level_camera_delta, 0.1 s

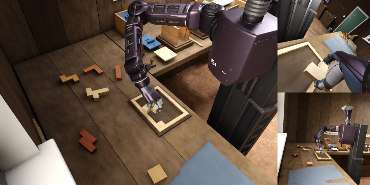R 53 714 613, -1 100 0, 73 0 -68, 50, tips 13 8 104, 20 71 105, 5 71 105, -8 35 47, -18 34 43. Base. Camera 795, -1 72 70, 100 1 0

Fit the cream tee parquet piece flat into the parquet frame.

R530506551501516499485t501519498i499490499m500489498r499501499l500501500
